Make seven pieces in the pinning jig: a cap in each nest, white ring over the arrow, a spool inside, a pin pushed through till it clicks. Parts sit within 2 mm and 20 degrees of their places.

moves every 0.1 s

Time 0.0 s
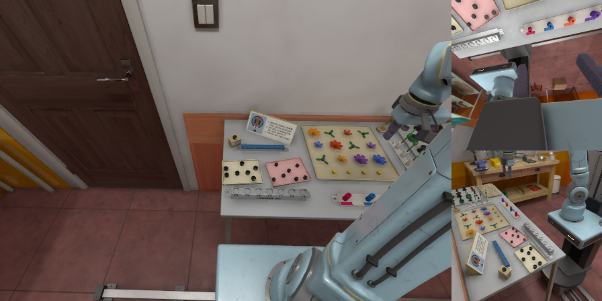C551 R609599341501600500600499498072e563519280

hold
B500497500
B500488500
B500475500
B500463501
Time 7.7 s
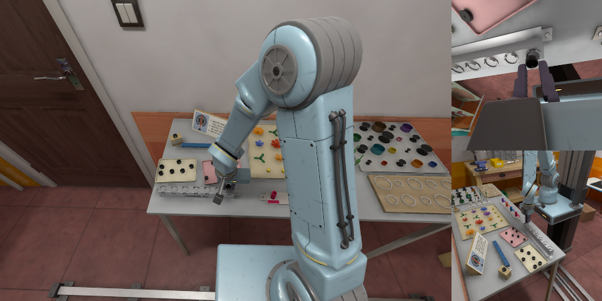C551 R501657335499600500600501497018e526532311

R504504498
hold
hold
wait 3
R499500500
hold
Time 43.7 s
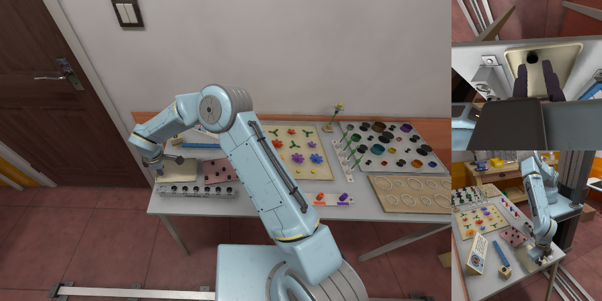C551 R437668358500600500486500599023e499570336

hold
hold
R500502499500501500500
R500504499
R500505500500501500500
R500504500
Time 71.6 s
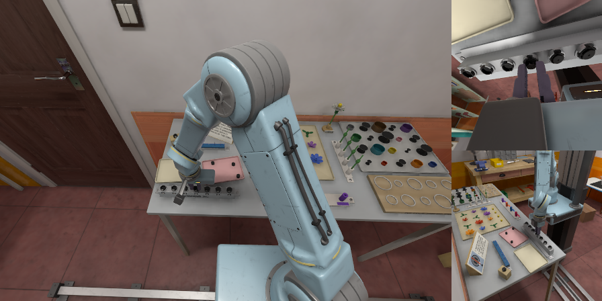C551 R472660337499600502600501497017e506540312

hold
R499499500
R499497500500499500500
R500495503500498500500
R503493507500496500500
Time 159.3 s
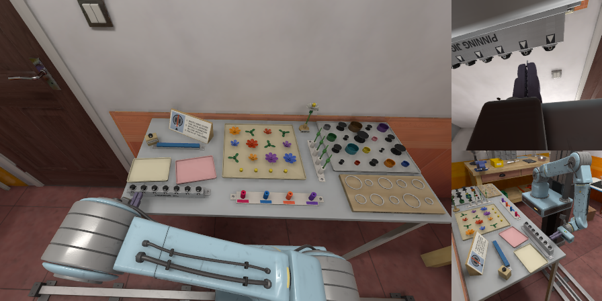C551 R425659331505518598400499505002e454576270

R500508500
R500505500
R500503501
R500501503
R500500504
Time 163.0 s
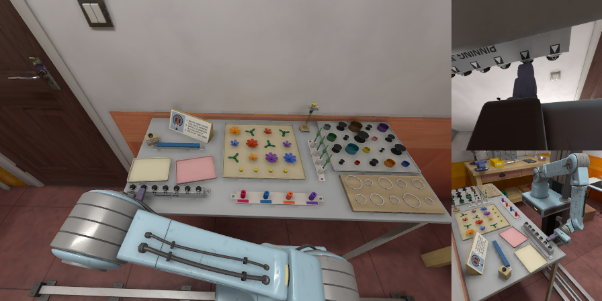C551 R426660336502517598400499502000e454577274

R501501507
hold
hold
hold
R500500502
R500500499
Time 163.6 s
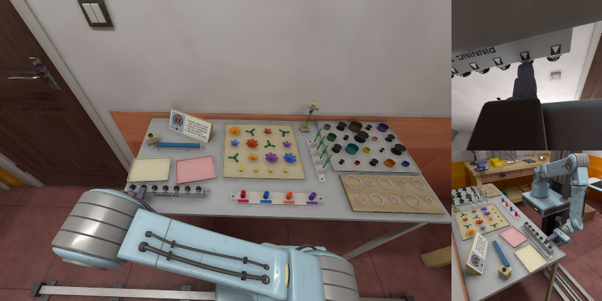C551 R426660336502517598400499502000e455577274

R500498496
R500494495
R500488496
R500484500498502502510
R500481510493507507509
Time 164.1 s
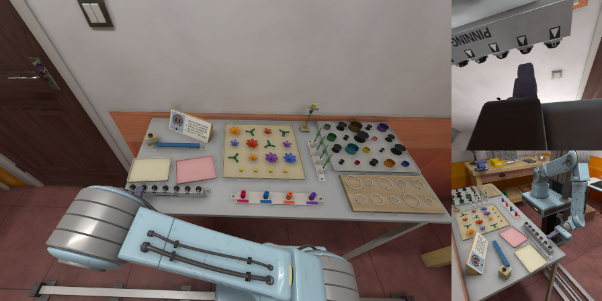C551 R426655336504520598400497505001e456572273

R501480521488512512500
R502485534482519519500
R502491543477524524500
R503496548475526527500
R502498550473528529500
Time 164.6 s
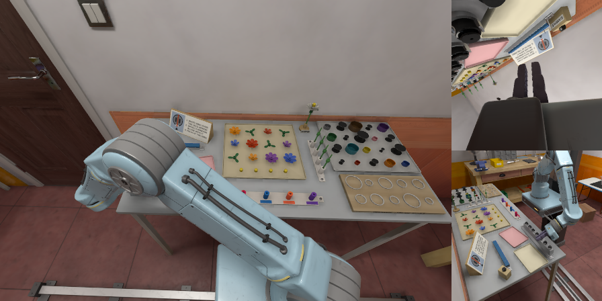C551 R427649354523555580415472544008e470562297

R502500551472529530500
R502501551473528530500e539513564
R502504550473527529500
R503508550472527529500
R502515547474526527500
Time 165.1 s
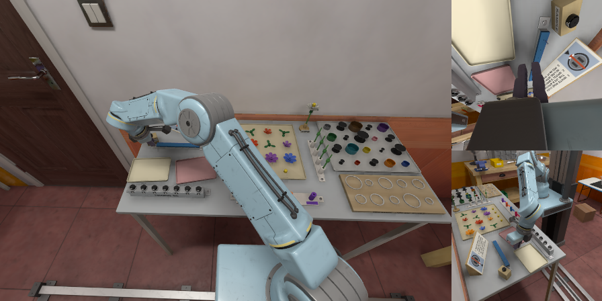C551 R428651384506597524475478594008e489571329

R503520543477524525500
R502525532482519519500
R502524521487513513500
R499520510493506507500
R500514504
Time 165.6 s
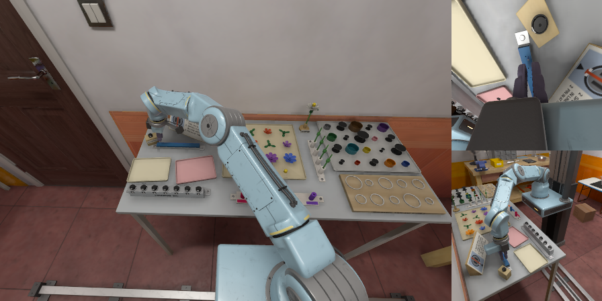C551 R429661397483599501503500600008e497592344

R499507499
R500503499
hold
hold
R500502500
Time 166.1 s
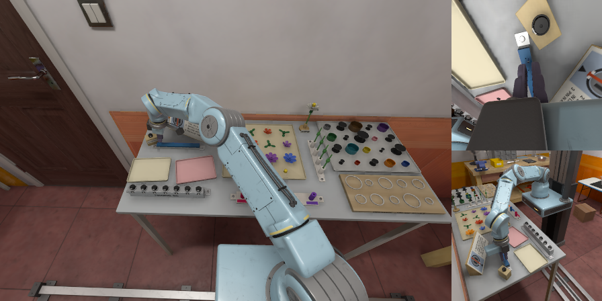C551 R429663397483599501503499600008e497593345

R499505500
R499507500
R500507500
R500505501
R500504502
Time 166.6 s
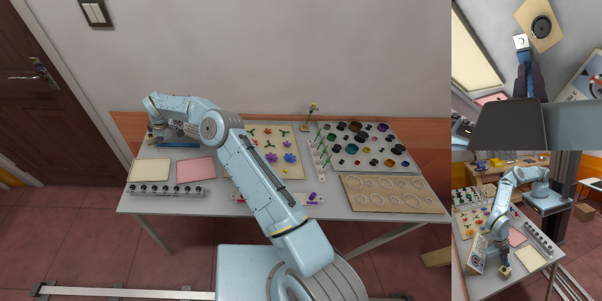C551 R429666397483599501503500600008e497595345

hold
hold
R500500500500500500492
hold
hold
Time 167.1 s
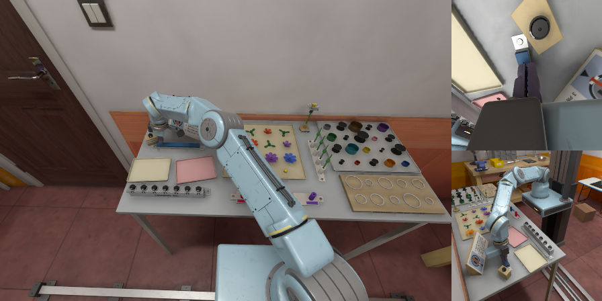C551 R429666397483599501503500600002e497595345

hold
hold
hold
hold
R500499499
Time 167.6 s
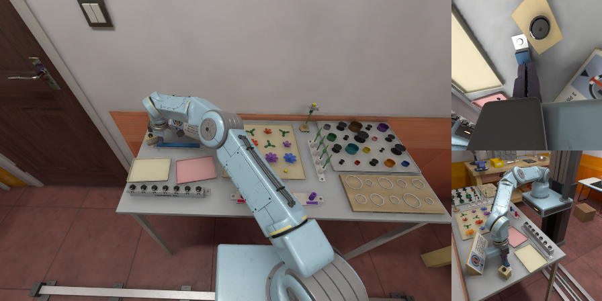C551 R429666397483599501503499600002e497595345

R500498499
R500497500
R499495500
R499494500
R500492500
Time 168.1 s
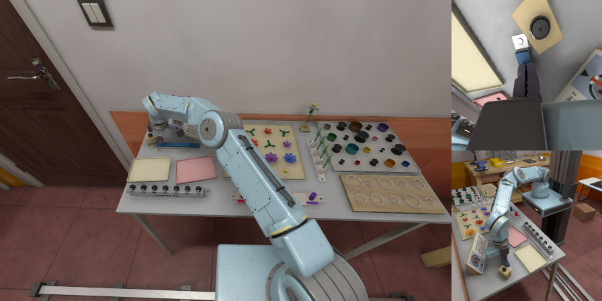C551 R429666397484599501503500600002e497595345

hold
hold
hold
hold
R501495500500500504500
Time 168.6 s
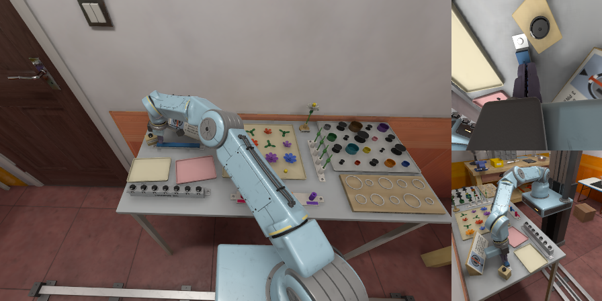C551 R429665397483599501503500600002e497595345

R501496500501501508500
R502496500501501511500
R503496500501500512500
R504497500500500511500
R504497500500500508500
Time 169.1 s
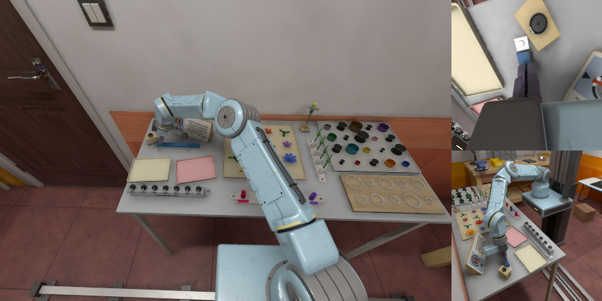C551 R429664397464593502504499600000e508591349

R503497500500500504500
hold
hold
hold
hold
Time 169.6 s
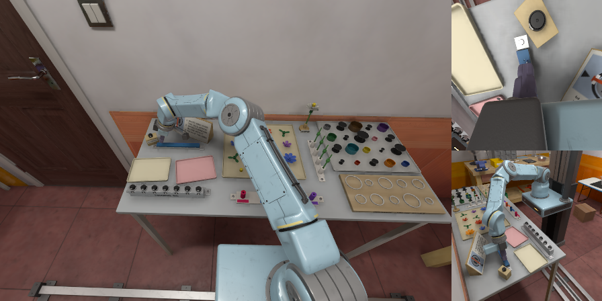C551 R430664397462593502504500600000e510590350

hold
R500500500
hold
hold
hold
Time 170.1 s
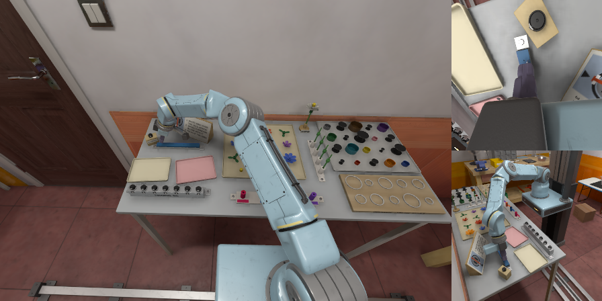C551 R430664397462593502504500600000e510590350

hold
hold
hold
R500498500
R500497500500502500500
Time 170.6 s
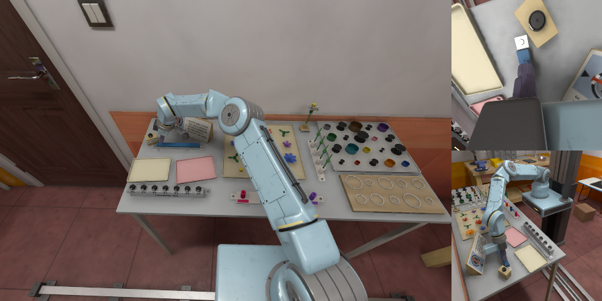C551 R430664397462593502504500600000e510590350

R500496500499508499500
R499496500498516498510
R498497500497526497509
R498499500496535496500
R497500499496540496500
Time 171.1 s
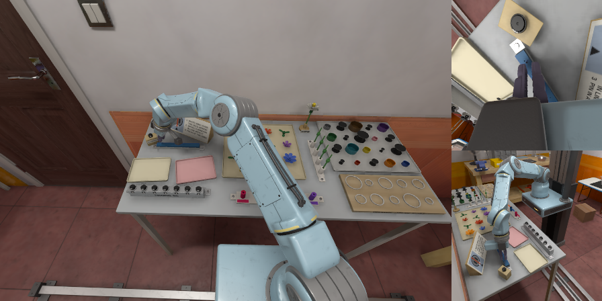C551 R429662397470595512548503588008e505584346

R497500500496544496500
R497500500495546495500
R497500500495547495500
R497500499495545495500
R498500500496540496500
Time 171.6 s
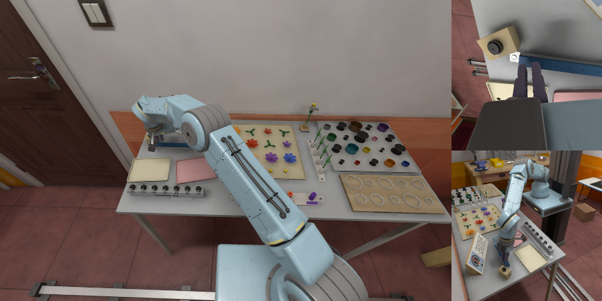C551 R427662397493598520597502522008e488584335

R498501500497530497500
R499501500497519498500
R500500500498509499500
R500500500500503499500
hold
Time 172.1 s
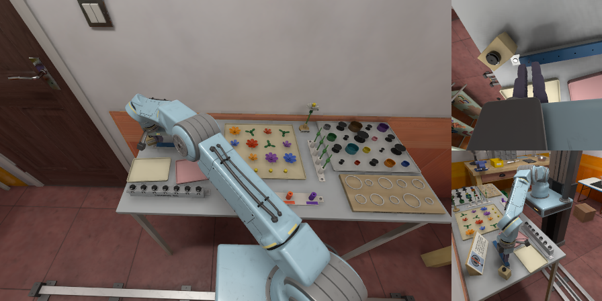C551 R427662397501598518600500497008e482589333

R500500500500500500500
hold
R501502500
R501504500
R501506501
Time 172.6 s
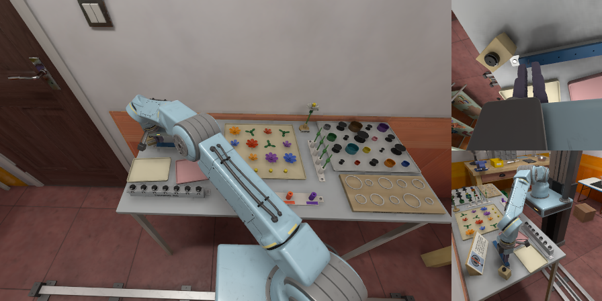C551 R427663397500598518600500497008e482590333

R501507500
R501506500
R501503500
R501502500
hold
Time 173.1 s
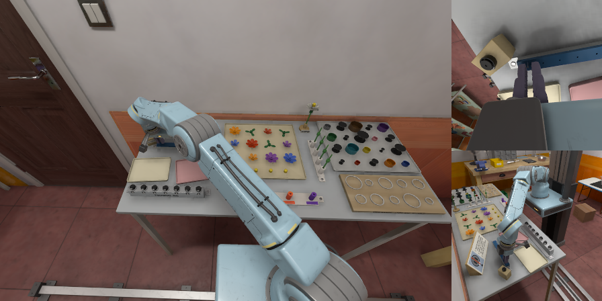C551 R428666397500598518600500497008e483590333

hold
R501500500500500500492
R501499500
hold
hold
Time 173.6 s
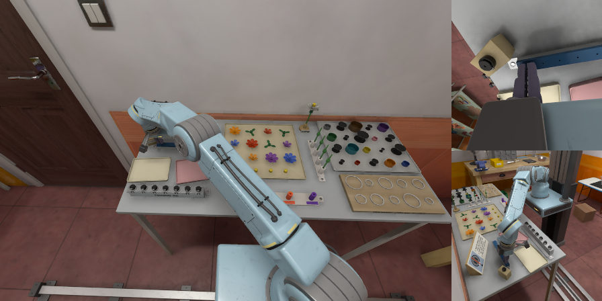C551 R428666397500598518600500497002e483590333

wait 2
R500498500
R500497500
R500496500
R500494500
R500493500
R500492500
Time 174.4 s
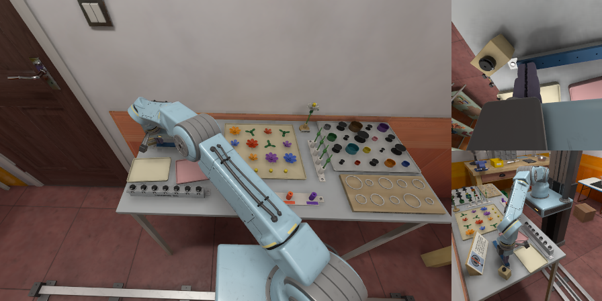C551 R428666397501598518600500497001e483590333

hold
hold
R501491500500500503500
R501490501500500506500
R502490501501500508500e517481505
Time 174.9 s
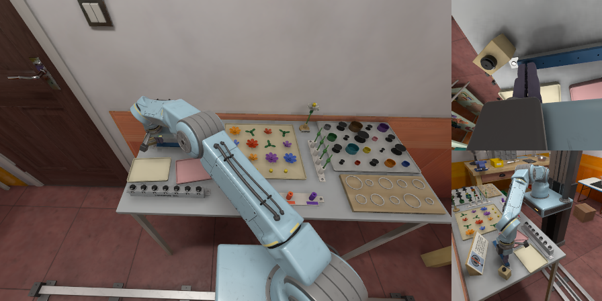C551 R428665397495598517600506497001e485588334

R503491500502500509500
R504492500501500509500
R504492500501500507500
hold
hold
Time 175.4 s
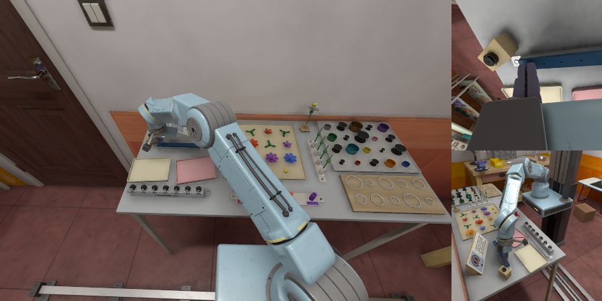C551 R428665397483597519598517497001e491582337

R504493500500500500500
R504494500
R504494500500500499510
R502496500500500494503
R501499500500501488500
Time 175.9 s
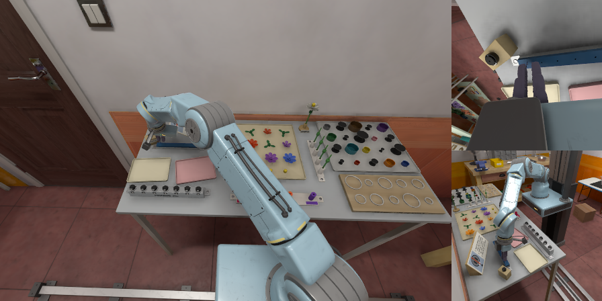C551 R428663398488598519599513497008e490583337

R496507497499500487500
R496507498499500490500
R499503500500500494500
R500504500
R501505499
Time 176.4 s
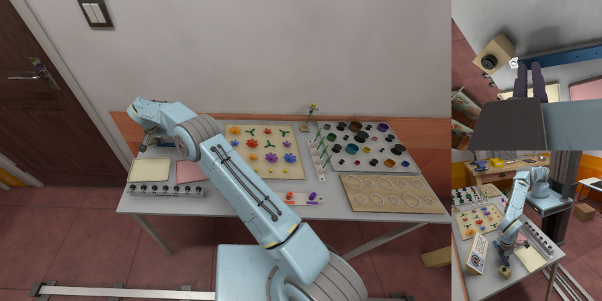C551 R427665397501598518600500497008e483591334

R501504500
R501504500
R501503500
hold
R501501500
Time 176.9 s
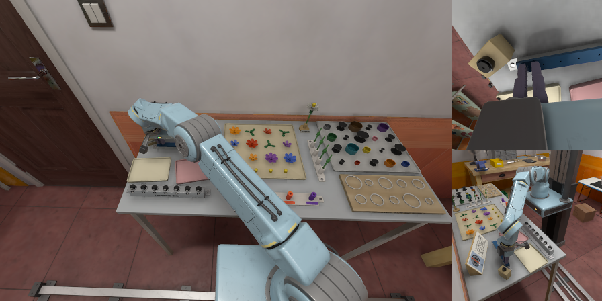C551 R428667397501598518600500497008e483592334

hold
R501500500500500500492
R501499500
hold
hold
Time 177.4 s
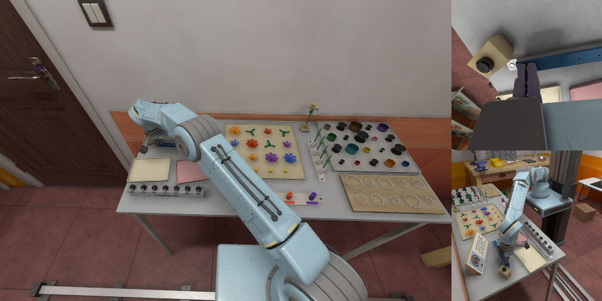C551 R428667397501598518600500497002e483591334

hold
hold
hold
R501498500
R500496500
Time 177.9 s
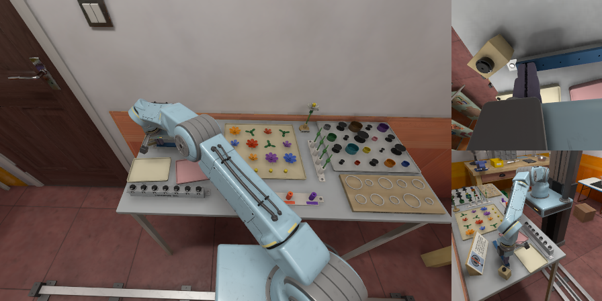C551 R428667397501598518600500497001e483591334

R500495500
R500493500
R501491500
R500490500
R500488500
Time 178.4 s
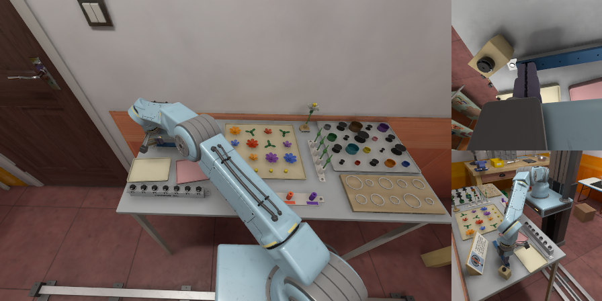C551 R428667397501598518600499497001e483591334

R500487500
hold
R501489500
hold
hold
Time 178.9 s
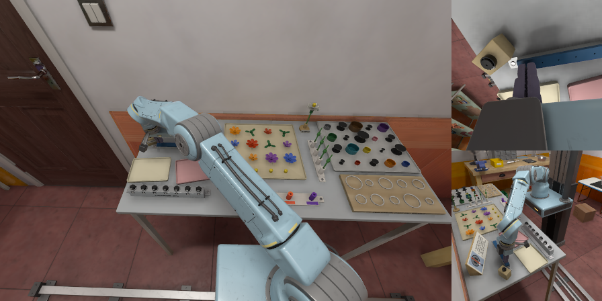C551 R428665397501598518600500497001e483590333

hold
hold
R500495498
hold
R500497497
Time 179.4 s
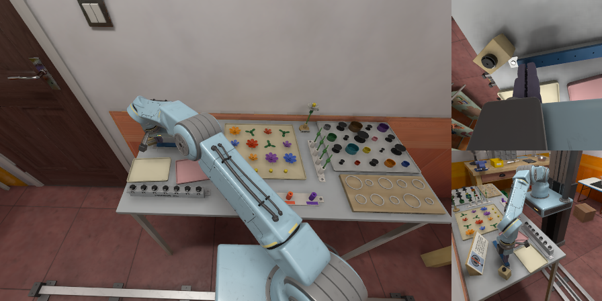C551 R428664397501598518600500497001e483590333

hold
R500498496
R500499496
hold
hold
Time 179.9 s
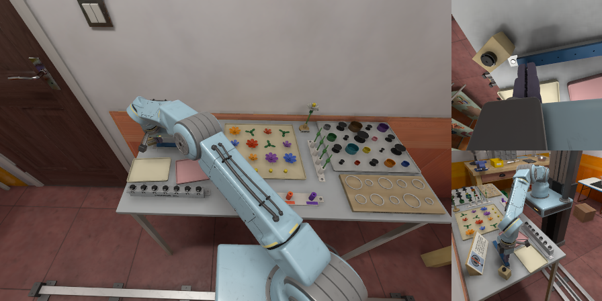C551 R428664396501598519600500497001e483589333

hold
R500500498499500500510
R499500498499500500503
R499500498
R499502498
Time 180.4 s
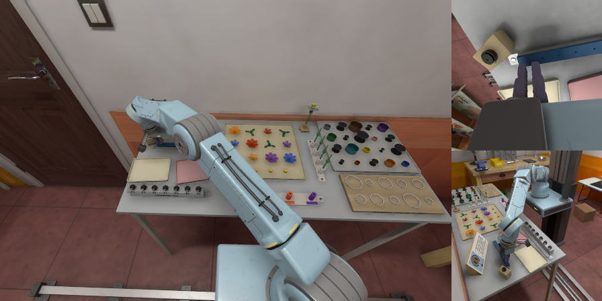C551 R427664396501598518600500497008e483589333

R499503499
R500504500
R501506500
R501506500
R501505500
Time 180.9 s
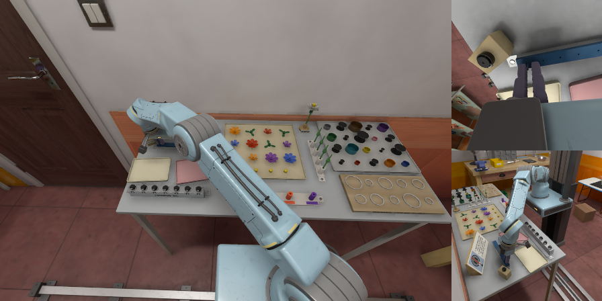C551 R427666396501598518600499497008e483590333

R501503500
hold
hold
R500501500500501500492
hold
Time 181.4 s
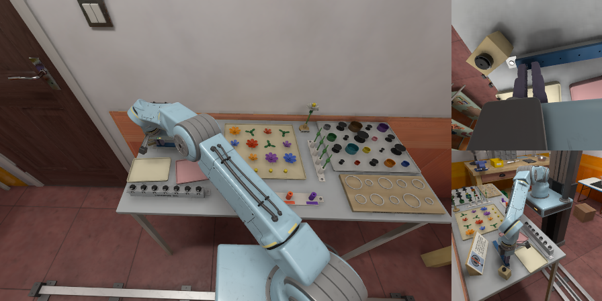C551 R428667396501598518600500496004e483590333

hold
hold
hold
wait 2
R500499500
R500498500
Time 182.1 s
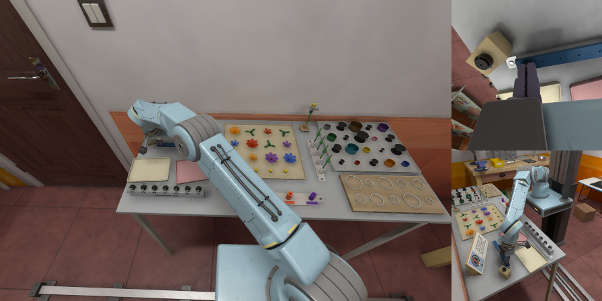C551 R428667396501598518600499496001e483590333

R500496499
R500495499
R500495499
R500495499
R500495500
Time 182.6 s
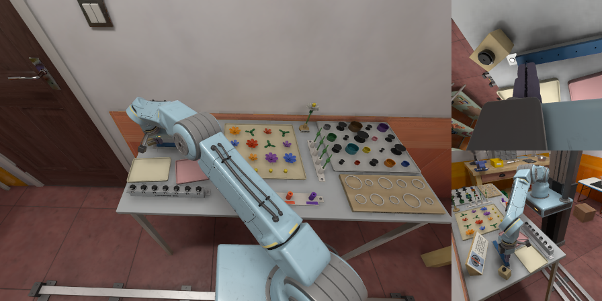C551 R428664396501598518600500496001e483589333

R500495500
R500496500
R500497499
R500498500
R500499500
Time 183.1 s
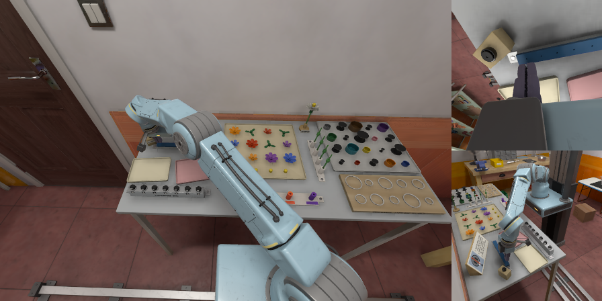C551 R428662396501598518600500496001e483588333

hold
hold
R499501499
R499503497
R499504497
R499503498
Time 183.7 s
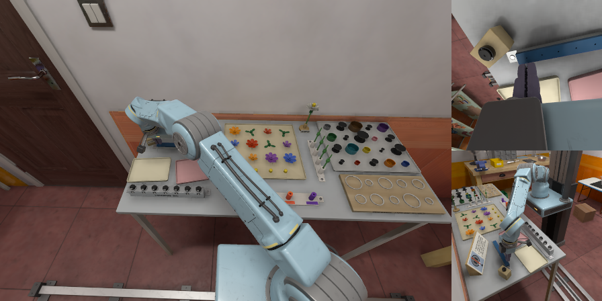C551 R427664395501598518600499496001e483587332

R500502500
R500502502
R501502503
R501502502
R500501501
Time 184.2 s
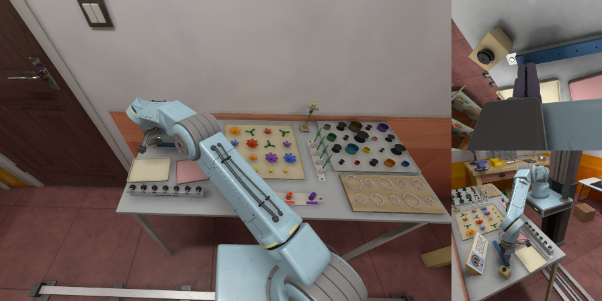C551 R428665395501598518600500496001e483589333

R500502500
R500503500
R500503500
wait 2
R500501500
R500499500
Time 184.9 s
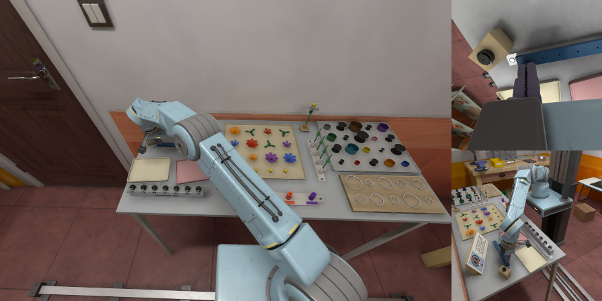C551 R427665395501598518600500496001e483589333

R500498501
R500499502
hold
R501502501
R500502500
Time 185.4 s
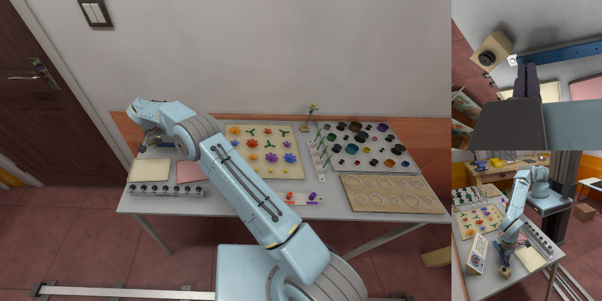C551 R427665396501598518600500496001e483589333

R500503500
R500503500
R500504500
hold
hold
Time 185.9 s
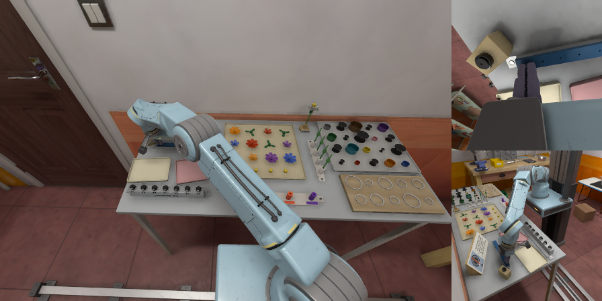C551 R428667396501598518600500496001e482590333

hold
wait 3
R500501500500500500510
R500501500500500500503
hold
R499498500500499501500
